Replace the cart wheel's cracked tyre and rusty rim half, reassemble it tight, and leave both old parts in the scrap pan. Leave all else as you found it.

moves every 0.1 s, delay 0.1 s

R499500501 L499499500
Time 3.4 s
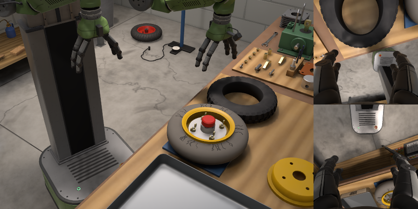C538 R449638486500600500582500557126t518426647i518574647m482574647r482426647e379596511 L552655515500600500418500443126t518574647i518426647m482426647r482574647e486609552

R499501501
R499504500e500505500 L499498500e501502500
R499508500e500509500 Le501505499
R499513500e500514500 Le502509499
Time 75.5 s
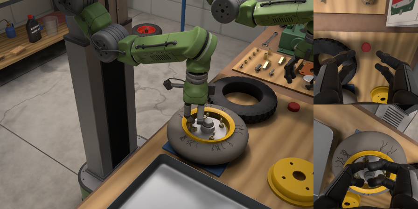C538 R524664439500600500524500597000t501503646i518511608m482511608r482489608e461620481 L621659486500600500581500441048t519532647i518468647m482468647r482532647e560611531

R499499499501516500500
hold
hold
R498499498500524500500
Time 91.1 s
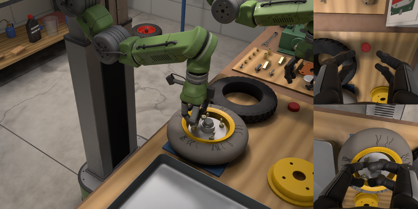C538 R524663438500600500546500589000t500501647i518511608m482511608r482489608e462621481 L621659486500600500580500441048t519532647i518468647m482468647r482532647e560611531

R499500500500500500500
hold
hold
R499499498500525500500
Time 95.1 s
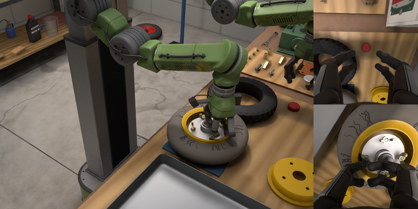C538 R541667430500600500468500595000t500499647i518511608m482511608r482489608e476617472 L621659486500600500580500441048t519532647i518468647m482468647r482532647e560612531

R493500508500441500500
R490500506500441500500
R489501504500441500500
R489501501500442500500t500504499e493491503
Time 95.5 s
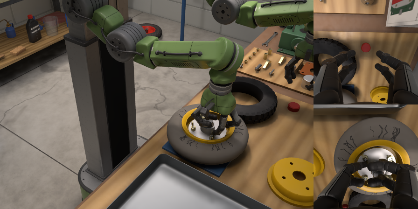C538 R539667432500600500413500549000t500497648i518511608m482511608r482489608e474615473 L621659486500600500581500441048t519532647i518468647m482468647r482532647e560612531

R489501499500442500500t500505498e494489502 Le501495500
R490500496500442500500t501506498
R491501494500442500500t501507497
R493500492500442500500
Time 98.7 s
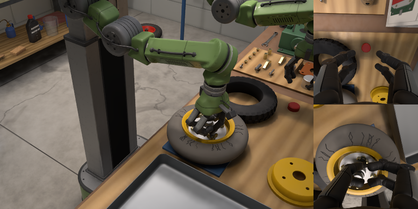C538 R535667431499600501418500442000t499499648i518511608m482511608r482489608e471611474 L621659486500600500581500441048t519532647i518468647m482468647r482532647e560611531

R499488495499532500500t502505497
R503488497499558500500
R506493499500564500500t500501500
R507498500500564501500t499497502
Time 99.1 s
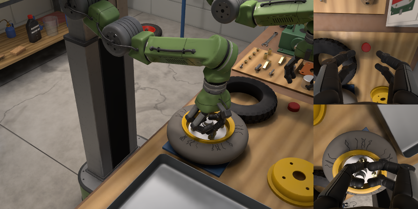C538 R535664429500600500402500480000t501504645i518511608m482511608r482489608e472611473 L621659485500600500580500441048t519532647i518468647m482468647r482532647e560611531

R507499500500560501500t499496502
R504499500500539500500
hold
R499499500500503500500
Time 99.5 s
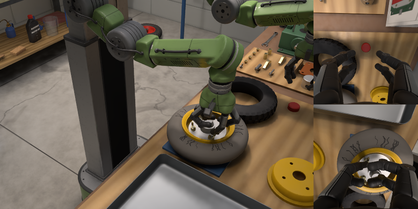C538 R538664428500600500411500546000t500501647i518511608m482511608r482489608e475614472 L621659485500600500580500441048t519532647i518468647m482468647r482532647e560611531

hold
hold
R502500500500524500500
R505500500500549500500
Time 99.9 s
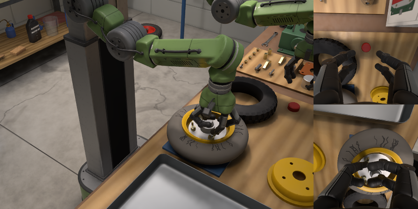C538 R538664428500600500413500549000t500500647i518511608m482511608r482489608e475614472 L621659486500600500581500441048t519532647i518468647m482468647r482532647e560611531

R507500500500562500500
R507501500500563500500
R504507500500564500500
R501511500500556500500
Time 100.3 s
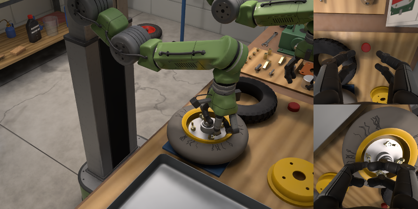C538 R541665428500600500480500598000t500500647i518511608m482511608r482489608e477617470 L621659485500600500581500441048t519532647i518468647m482468647r482532647e560611531

R499508505500514500500
R498503509500468500500
R497500511500442499500
R494500510500436499500e493490506 Le500499499
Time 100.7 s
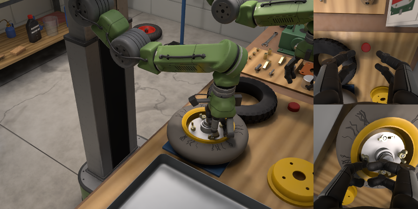C538 R541667430500600500482500598000t500499647i518511608m482511608r482489608e477619471 L621659485500600500580500441048t519532647i518468647m482468647r482532647e560611531

R492500508500436500500
R490500506500436500500t501503499
R489500503500436500500t501504499
R488500500500436500500t501505499
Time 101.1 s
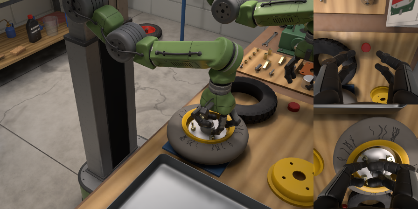C538 R538667432500600500412500547000t500497648i518511608m482511608r482489608e474616474 L621659486500600500581500441048t519532647i518468647m482468647r482532647e560611531

R489500496500436500500t501506498
R490501494500437500500t501507498
R492501492500437500500
R494499491500444500500t501507498
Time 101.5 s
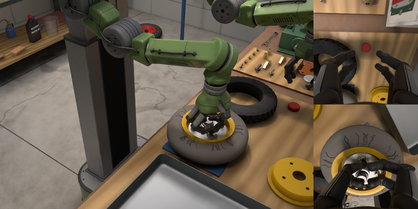C538 R535667431500600500408500461000t500498648i518511608m482511608r482489608e471613474 L621659486500600500581500441048t519532647i518468647m482468647r482532647e560611531

R497493492500486500500t501506497
R499488495500532500500
R503488497499558500500t502505498
R505493499499564500500
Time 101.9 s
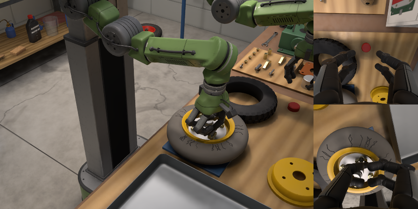C538 R534665429500600500409500458000t500504645i518511608m482511608r482489608e472611474 L621659486500600500580500441048t519532647i518468647m482468647r482532647e560611531

R507497500500564500500t500497501
R507499500500564500500t499496502
R507499499500564500500
R507499499500564500500
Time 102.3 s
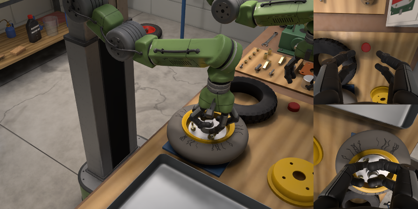C538 R537664429500600500411500546000t501501646i518511608m482511608r482489608e474614472 L621659485500600500580500441048t519532647i518468647m482468647r482532647e560611531

R507500499500563500500t500499500
R507502500500563500500
R504507500500564500500
R501511501500556500500
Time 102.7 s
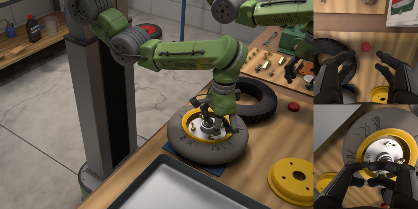C538 R541664428500600500480500598000t500500647i518511608m482511608r482489608e477617471 L621659485500600500580500441048t519532647i518468647m482468647r482532647e560611531

R499509505500514500500
R499503509500468500500
R497500511500442500500
R494500510500437500500
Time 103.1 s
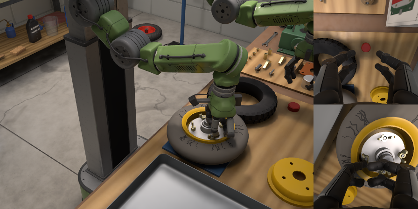C538 R541667430500600500482500598000t500498647i518511608m482511608r482489608e477620471 L621659485500600500580500441048t519532647i518468647m482468647r482532647e560611531

R492500508501436500500t500503499
R490500506500436500500t500504499
R488500503500436500500t501505498e491489504 Le500499499
R488500500500436500500t501506498
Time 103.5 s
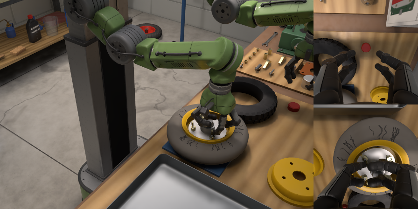C538 R538667432500600500412500547000t499496648i518511608m482511608r482489608e474617473 L621659486500600500581500441048t519532647i518468647m482468647r482532647e560611531

R489500497500436500500t501507498
R490500494500436500500t501507498
R492500491500437500500t501507497
R495499490500445500500t501507497
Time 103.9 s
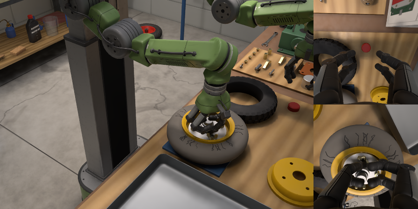C538 R535667431500600500408500461000t499498648i518511608m482511608r482489608e471613475 L621659486500600500581500441048t519532647i518468647m482468647r482532647e560611531

R497493493500486500500t502507497
R499487496500531500500
R502488497499558500500
R505494498500564500500t501500500
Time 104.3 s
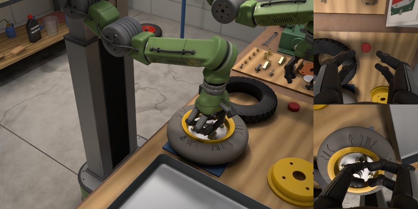C538 R534664429500600500409500458000t501505645i518511608m482511608r482489608e472611474 L621659486500600500580500441048t519532647i518468647m482468647r482532647e560611531

R507498499500564500500t499496502
R508498500500563500500t499495502
R507499500500564501500
R507499500500564501500
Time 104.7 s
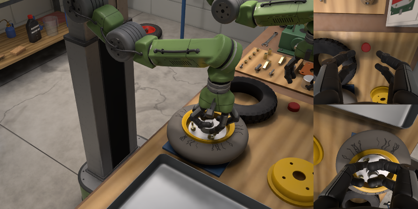C538 R538664429500600500411500545000t500501646i518511608m482511608r482489608e474614472 L621659485500600500580500441048t519532647i518468647m482468647r482532647e560611531

R507500499500564500500
R506502499500564500500
R504508500500563500500
R501512501500555500500
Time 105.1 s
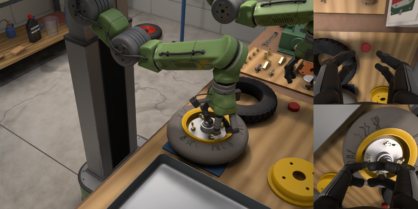C538 R541664428500600500480500598000t500500647i518511608m482511608r482489608e477618470 L621659485500600500580500441048t519532647i518468647m482468647r482532647e560611531

R499509505500514500500
R499502509500468500500
R497499511500442500500
R494499510500437499500
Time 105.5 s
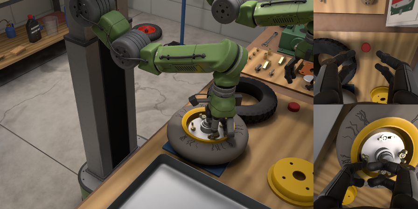C538 R541667430500600500482500598000t500498647i518511608m482511608r482489608e477620471 L621659485500600500580500441048t519532647i518468647m482468647r482532647e560611531

R491500508500436499500
R490500506500436500500t500504499
R489500502500436500500t501505498
R489500499500436500500t501506498
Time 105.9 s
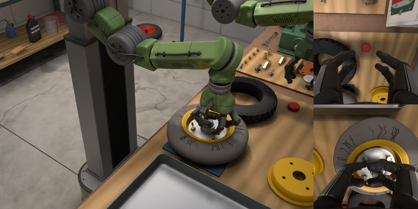C538 R538667433500600500412500547000t499496648i518511608m482511608r482489608e474618473 L621659486500600500581500441048t519532647i518468647m482468647r482532647e560611531

R489500497500436500500t501507498
R490500494500436500500t501507498e496487500 Le500499499
R492500491500436500500
R494499490499445500500t501507497
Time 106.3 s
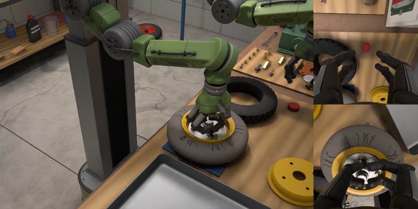C538 R535667431500600501408500461000t499498648i518511608m482511608r482489608e472614474 L621659486500600500581500441048t519532647i518468647m482468647r482532647e560611531

R497493493499486500500
R499488496500532500500t502506497
R502488497500558500500t502505498
R505494498500564500500t501501500
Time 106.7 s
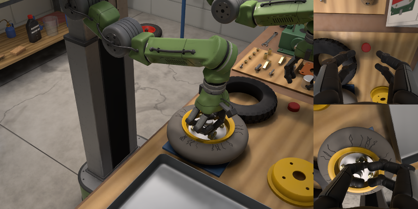C538 R534664429500600500409500459000t501504645i518511608m482511608r482489608e472612474 L621659486500600500580500441048t519532647i518468647m482468647r482532647e560611531

R507497500500564500500t499496502
R507499500500559500500
R504499500500538500500t499496501
R501499500500516500500
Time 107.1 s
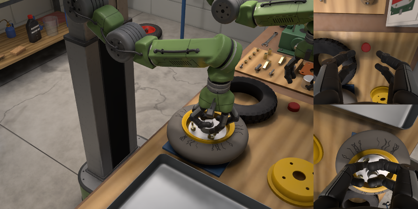C538 R537664429500600500409500541000t500501646i518511608m482511608r482489608e474615472 L621659485500600500580500441048t519532647i518468647m482468647r482532647e560611531

hold
hold
R502500500500525500500
R505500500500550501500
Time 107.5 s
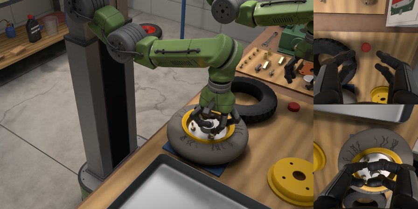C538 R538663428500600500413500548000t500500646i518511608m482511608r482489608e475615472 L621659486500600500580500441048t519532647i518468647m482468647r482532647e560611531

R507500500500562501500
R507502499500563500500
R504507499500563500500
R501511501500556500500
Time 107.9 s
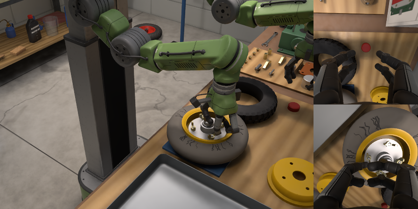C538 R541664428500600500480500598000t500500646i518511608m482511608r482489608e478618470 L621659485500600500581500441048t519532647i518468647m482468647r482532647e560611531

R499509506500514500500
R499503510500468500500
R497500510500442500500
R494499509500437499500
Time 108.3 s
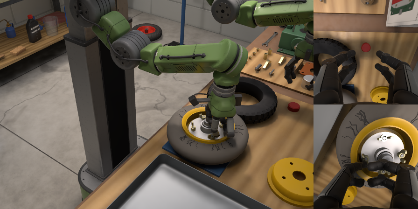C538 R541667430500600500482500598000t500498647i518511608m482511608r482489608e477621471 L621659485500600500580500441048t519532647i518468647m482468647r482532647e560611531

R491500508500436499500t501503499
R490500506500436500500t501504499
R489500503500436500500t501505499
R488500500500436500500t501506499
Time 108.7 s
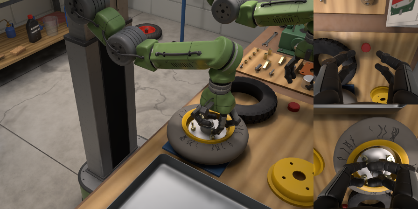C538 R538667433500600500412500547000t500497648i518511608m482511608r482489608e474619473 L621659486500600500581500441048t519532647i518468647m482468647r482532647e560611531

R488500496500436500500t501506498
R490500494500436500500t501506498
R493500491500436500500t501506498
R495499490500444500500t501506498
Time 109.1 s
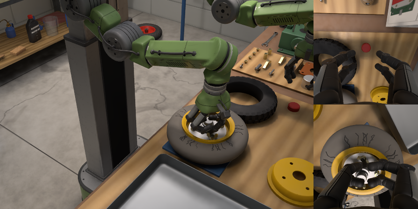C538 R535667431500600500408500460000t500498648i518511608m482511608r482489608e472615474 L621659486500600500581500441048t519532647i518468647m482468647r482532647e560611531

R497493492499486500500t501506498
R499488496499532500500t502506497
R502488498499558500500
R505493499500564500500
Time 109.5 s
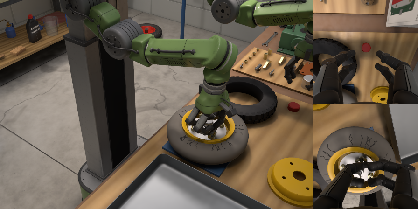C538 R534664429500600500409500458000t501504645i518511608m482511608r482489608e472613474 L621659486500600500580500441048t519532647i518468647m482468647r482532647e560611531

R507497499500564500500t499497501
R508499499500564500500t499495502
R507500500500564500500
R507500500500564500500
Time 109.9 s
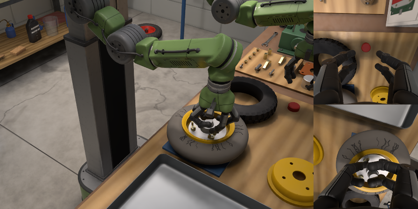C538 R538663428500600500411500545000t500501646i518511608m482511608r482489608e475616472 L621659485500600500580500441048t519532647i518468647m482468647r482532647e560611531

R507500499500564500500
R506502499500564500500
R504507500500563500500
R501511501500555500500
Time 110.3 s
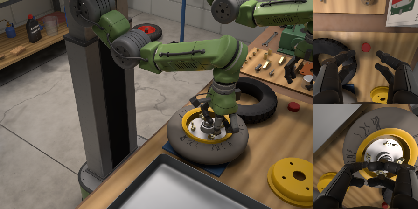C538 R541664428500600500480500598000t500500646i518511608m482511608r482489608e478620470 L621659485500600500580500441048t519532647i518468647m482468647r482532647e560611531

R499509505500514500500
R499503509500468500500
R497500511500442500500e495491505 Le501498499
R494499510500437500500
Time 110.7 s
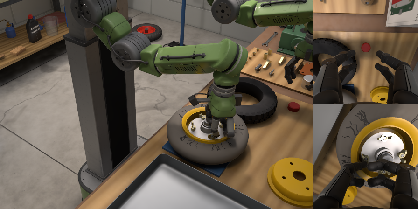C538 R541667430500600500482500598000t500498647i518511608m482511608r482489608e478622471 L621659485500600500580500441048t519532647i518468647m482468647r482532647e560611531

R491500508500436500500t500503499
R490500506501436500500t500504499
R489500503501436500500t501505499
R488500500500436500500t501506498
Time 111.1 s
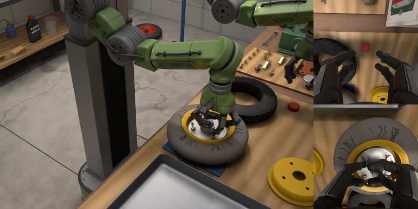C538 R538667433500600500412500547000t499496648i518511608m482511608r482489608e474619473 L621659486500600500581500441048t519532647i518468647m482468647r482532647e560611531

R489500496500436499500t501507498
R490500494500436500500
R493500491500437500500t501507498
R495499490499445500500t502507497
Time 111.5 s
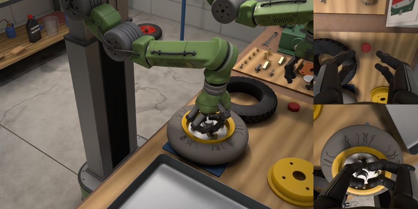C538 R535667431500600500408500461000t499498648i518511608m482511608r482489608e472615474 L621659486500600500581500441048t519532647i518468647m482468647r482532647e560611531

R497493492500486500500
R498488496500531500500
R502488497499558500500
R505493499500564500500t501500500
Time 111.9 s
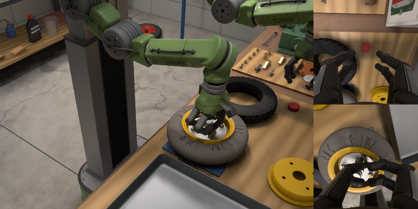C538 R534664429500600500409500458000t501504645i518511608m482511608r482489608e472613473 L621659486500600500580500441048t519532647i518468647m482468647r482532647e560611531

R508497499500564500500t499496502
R508499500500564500500
R507499500500564501500
R507499499500563501500t500498500
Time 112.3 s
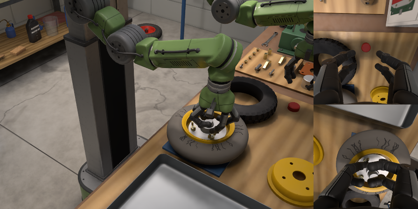C538 R538663429500600500411500546000t500501647i518511608m482511608r482489608e475616472 L621659485500600500580500441048t519532647i518468647m482468647r482532647e560611531

R507500499500563500500t500499500
R507502499500564500500
R504507500500564500500
R501511501500556500500
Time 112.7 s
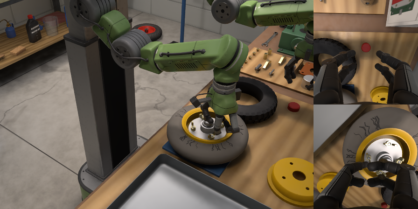C538 R541664428500600500480500598000t500500647i518511608m482511608r482489608e478620470 L621659485500600500580500441048t519532647i518468647m482468647r482532647e560611531

R499509505500514500500
R498503509500468500500
R497499511500442500500
R494500510500436499500
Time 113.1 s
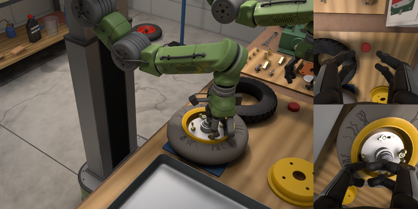C538 R541667430500600500482500598000t500498647i518511608m482511608r482489608e478622471 L621659485500600500580500441048t519532647i518468647m482468647r482532647e560611531

R492500508500436499500
R490500506500436500500t500504499
R489500503500436500500
R488500500500436500500t501505498
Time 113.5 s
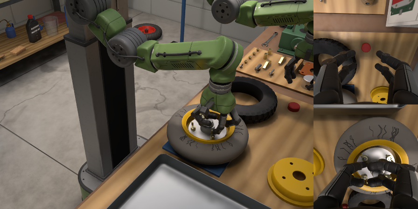C538 R539667433500600500412500547000t499497648i518511608m482511608r482489608e475620473 L621659486500600500581500441048t519532647i518468647m482468647r482532647e560611531

R488500496500436500500t501506498
R490500494500436500500
R493500491500436500500t501507497
R495499490500445500500
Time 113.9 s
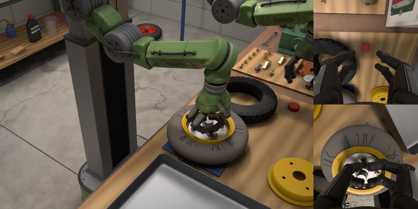C538 R535667431500600500408500461000t499498648i518511608m482511608r482489608e472617474 L621659486500600500581500441048t519532647i518468647m482468647r482532647e560611531

R496493492499486500500t502507497
R499488496499532500500
R503488497499558500500
R506493499500564500500t501501500
